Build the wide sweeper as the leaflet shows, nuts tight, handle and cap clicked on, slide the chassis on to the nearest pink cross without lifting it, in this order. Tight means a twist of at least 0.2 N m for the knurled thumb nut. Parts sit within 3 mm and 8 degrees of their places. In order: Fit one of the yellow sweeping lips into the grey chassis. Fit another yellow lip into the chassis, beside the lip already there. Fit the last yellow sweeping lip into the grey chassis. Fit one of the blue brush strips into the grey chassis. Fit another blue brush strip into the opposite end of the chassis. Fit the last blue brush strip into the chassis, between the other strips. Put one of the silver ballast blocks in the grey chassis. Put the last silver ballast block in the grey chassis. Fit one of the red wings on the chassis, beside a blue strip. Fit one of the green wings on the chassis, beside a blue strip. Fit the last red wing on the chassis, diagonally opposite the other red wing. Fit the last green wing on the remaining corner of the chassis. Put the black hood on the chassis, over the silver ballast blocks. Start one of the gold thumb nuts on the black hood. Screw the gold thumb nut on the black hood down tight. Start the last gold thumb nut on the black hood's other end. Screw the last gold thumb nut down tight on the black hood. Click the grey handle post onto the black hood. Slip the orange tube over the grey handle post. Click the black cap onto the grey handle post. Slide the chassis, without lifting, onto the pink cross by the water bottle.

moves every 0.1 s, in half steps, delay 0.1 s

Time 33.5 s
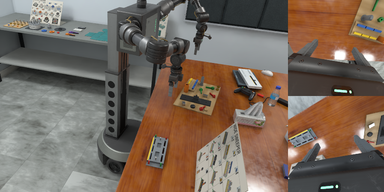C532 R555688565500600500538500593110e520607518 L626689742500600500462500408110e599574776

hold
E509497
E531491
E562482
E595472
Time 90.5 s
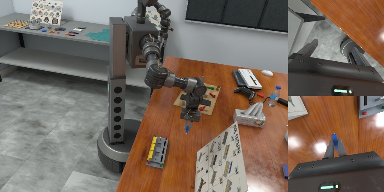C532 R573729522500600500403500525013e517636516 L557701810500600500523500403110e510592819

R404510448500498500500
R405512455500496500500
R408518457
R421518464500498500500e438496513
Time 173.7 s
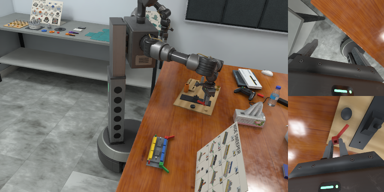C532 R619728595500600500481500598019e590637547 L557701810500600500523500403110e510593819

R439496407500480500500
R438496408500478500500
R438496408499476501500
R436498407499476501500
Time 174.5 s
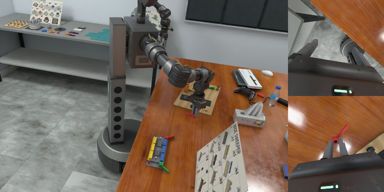C532 R591727556500600501449499586019e547639520 L557701810500600500523500403110e510593819

R430498414499476501500
R430500414499476499500
R428500413499476499500e396480490 Le501500499
R428500416500476500500e412458497 Le501500499
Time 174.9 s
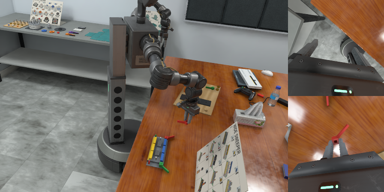C532 R576726537500600500435500576019e523638516 L557701810500600500523500403110e510593819

R430500417499476501500e422444501
R432500417499476499500
R430500414499476499500
R428502413500476500500
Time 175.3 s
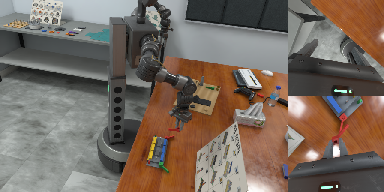C532 R563727521500600500424500565019e511630517 L557701810500600500523500403110e510592819

R430502417500476500500
R428502416500476500500
R430502417499476499500e459490511
R428502416497476500500e473492508
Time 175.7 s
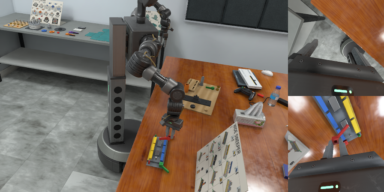C532 R545727500500600500412500548019e497625520 L557701810500600500523500403110e510593819

R428504416499476501500e485492505
R428508416500476500500e496496502
R430512417500476500500e500502500
R435514423497478500500
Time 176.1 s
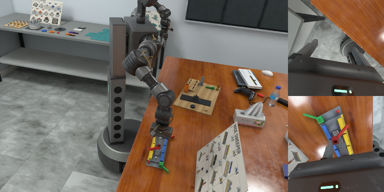C532 R530729482500600501405500531019e495624520 L557701810500600500523500403110e510593819

R444516434497482500500
R463522457499488501500
R482526478500494500500
R496518493500498500500
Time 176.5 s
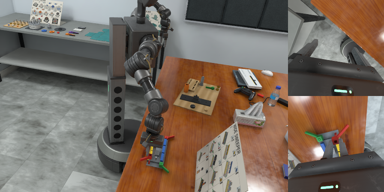C532 R521733473500600500403500522019e498627520 L557701810500600500523500403110e510593819

hold
hold
hold
R501506501
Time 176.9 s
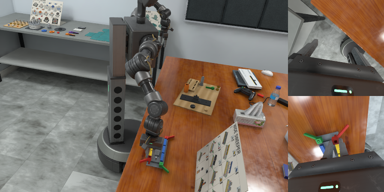C532 R521734472500600500402500522019e499628519 L557701810500600500523500403110e510593819

R501512501
R501514501
R500514500
R500518500
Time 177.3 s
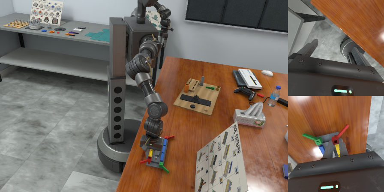C532 R521737472500600500402500522019e499630519 L557701810500600500523500403110e510593819

R500522500
R500522500
R500520500
hold
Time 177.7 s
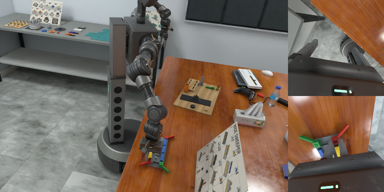C532 R521741472500600500402500522019e500633518 L557701810500600500523500403110e510593819

R500502500
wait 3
R500500500500500500511
hold
hold
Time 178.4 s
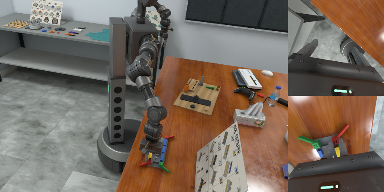C532 R521742472500600500402500522025e500634518 L557701810500600500523500403110e510593819

hold
R500498500
R500488500
R500476500
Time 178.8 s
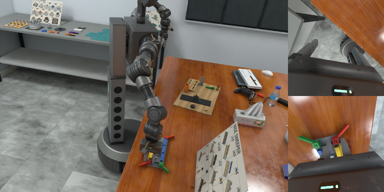C532 R521741472500600500402500522030e500633518 L557701810500600500523500403110e510593819

R500462500
R499452501
R499456501
R500470500
